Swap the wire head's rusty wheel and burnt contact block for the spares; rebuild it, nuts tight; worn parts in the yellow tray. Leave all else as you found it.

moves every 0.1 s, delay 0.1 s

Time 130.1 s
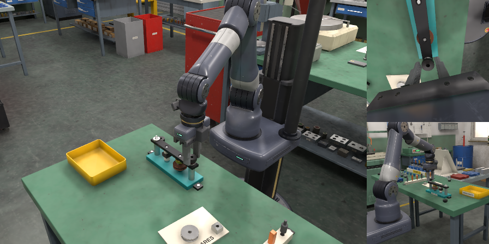C530 R508647437500600500570500572036e546550502

R500499501500556500500
R500500501500555500500
R500500500500556500500
R500499500500554500500
R500499501500556500500
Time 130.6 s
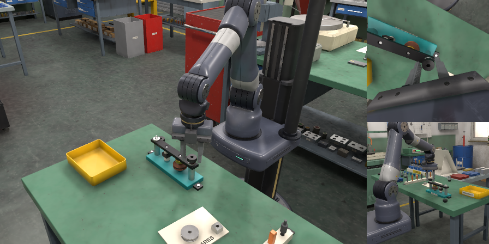C530 R508647437500600500597501476036e546550502

R500499501500555500500
R500500501500556500500
R500500501499555500500
R500499501499555500500
R500499501500555500500
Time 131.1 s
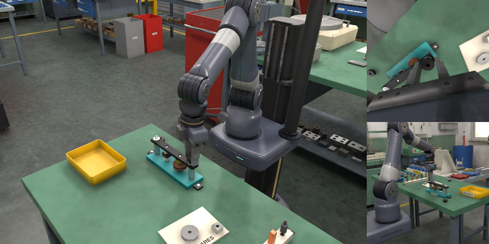C530 R508647437499600500528500404036e546550502

R500500501500555499500
R500500501500555500500
R500499501500555500500
R501499500500555500500
R500499501500556500500
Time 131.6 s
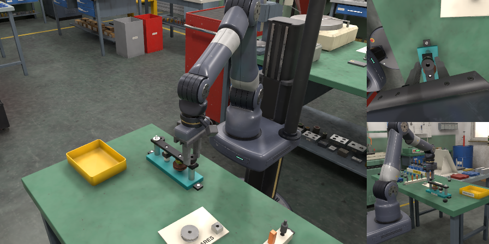C530 R508647437500600500424500435036e546550502

R500500501500556500500
R500500501500554500500
R500499501500551500500
R500499501500533500500
hold
